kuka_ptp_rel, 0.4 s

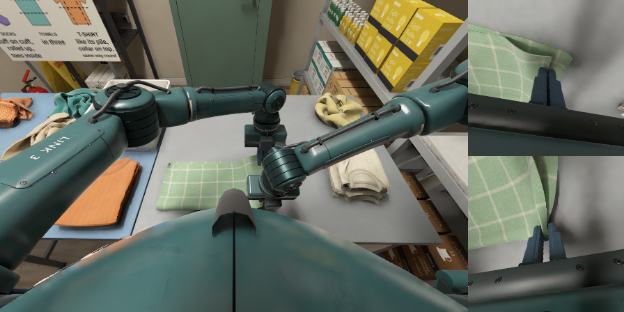R joints 91 27 -120 128 59 -69 109, 328 -84 869, 21 1 -98, 1 -100 -1, 10. L joints 78 -7 -98 57 93 -82 -117, 451 -86 870, -18 -1 -98, -1 -100 1, 2. Torso joints 430. Base. Head 0 53. Camera 104 0 1350, 61 0 -79, 0 -100 0

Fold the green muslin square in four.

R: PTP_REL {A1 2.79, A2 -4.62, A3 5.31, A4 -0.81, A5 7.47, A6 -3.87, A7 0.56}
R: GRIP(5.2)
L: PTP_REL {A1 3.09, A2 7.44, A3 2.14, A4 9.51, A5 1.89, A6 -1.21, A7 1.96}
L: GRIP(0.3)
SET_torso({t1 -2.6})
